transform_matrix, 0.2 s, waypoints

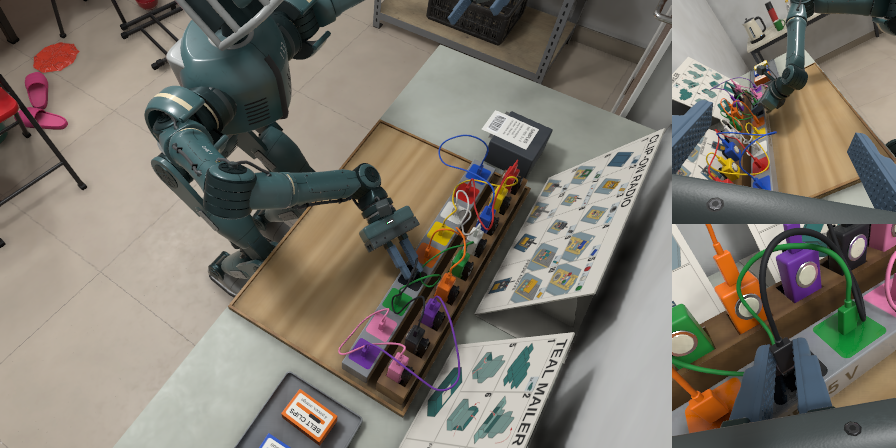R 616 -214 66, 82 -42 -39, -45 -89 -1, 16. L 475 287 306, -7 -98 -19, -77 18 -61, 110. Base. Camera 774 -768 1081, -29 47 -84, 85 53 0
right matrix: 0.346 -0.454 0.821 0.616 -0.182 -0.891 -0.416 -0.214 0.920 -0.005 -0.391 0.066; gripper: 0.016
left matrix: -0.634 -0.770 -0.074 0.475 -0.103 0.180 -0.978 0.287 0.766 -0.612 -0.194 0.306; gripper: 0.110
base: 0.000 0.000 0.000

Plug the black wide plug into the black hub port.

right matrix: 0.363 -0.452 0.815 0.616 -0.185 -0.892 -0.412 -0.214 0.913 -0.001 -0.407 0.046; gripper: 0.000
left matrix: -0.631 -0.772 -0.074 0.477 -0.103 0.179 -0.978 0.287 0.769 -0.610 -0.192 0.305
